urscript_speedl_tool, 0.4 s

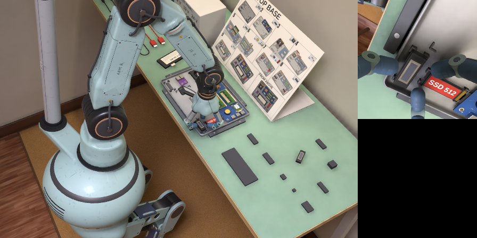R 82 1183 936, -5 100 -2, 87 5 50, 38, tips 0 -31 133, 21 13 133, -21 13 133. Base. Camera 1199, 0 78 63, 100 0 0

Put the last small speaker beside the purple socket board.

speedl(in_tool([0.000, -0.002, -0.039, 0.00, 0.00, 0.00]), a=5)
rq_move(187)
set_thumb([0.000, 0.000, 0.000])
set_index([0.000, 0.000, 0.000])
set_middle([-0.002, -0.002, 0.000])
set_base([0.000, 0.000, 0.000])
